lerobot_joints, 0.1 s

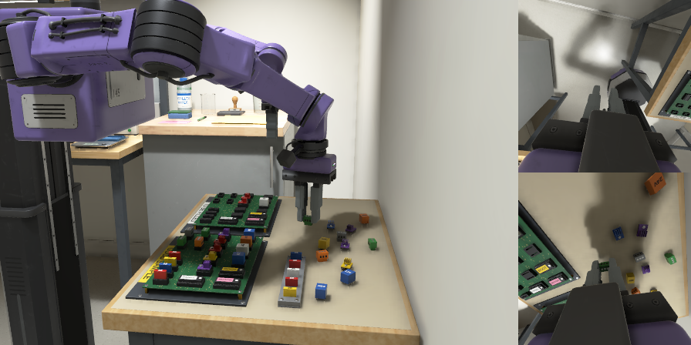R joints 96 25 65 87 -60 -80 8, 528 -93 43, 0 0 -100, 96 -27 0, 18. L joints 163 75 7 123 71 88 -171, 403 365 127, 0 0 -100, 0 -100 0, 19. Torso joints 745. Base. Camera 560 -996 357, -14 96 -24, 99 14 -1
{"right_j1.pos": 96.0, "right_j2.pos": 25.2, "right_j3.pos": 64.5, "right_j4.pos": 87.1, "right_j5.pos": -60.3, "right_j6.pos": -79.6, "right_j7.pos": 7.6, "right_grip.pos": 19, "left_j1.pos": 163.2, "left_j2.pos": 75.1, "left_j3.pos": 7.1, "left_j4.pos": 123.0, "left_j5.pos": 70.8, "left_j6.pos": 87.5, "left_j7.pos": -170.6, "left_grip.pos": 20, "t1.pos": 744.8, "forward.pos": 0.0, "left.pos": 0.0, "turn_left.pos": 0.0}

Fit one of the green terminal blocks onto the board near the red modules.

{"right_j1.pos": 97.5, "right_j2.pos": 24.8, "right_j3.pos": 67.1, "right_j4.pos": 91.4, "right_j5.pos": -59.3, "right_j6.pos": -83.7, "right_j7.pos": 2.7, "right_grip.pos": 0, "left_j1.pos": 162.9, "left_j2.pos": 75.1, "left_j3.pos": 7.1, "left_j4.pos": 122.9, "left_j5.pos": 70.8, "left_j6.pos": 87.3, "left_j7.pos": -170.6, "left_grip.pos": 20, "t1.pos": 745.6, "forward.pos": 0.0, "left.pos": 0.0, "turn_left.pos": 0.0}
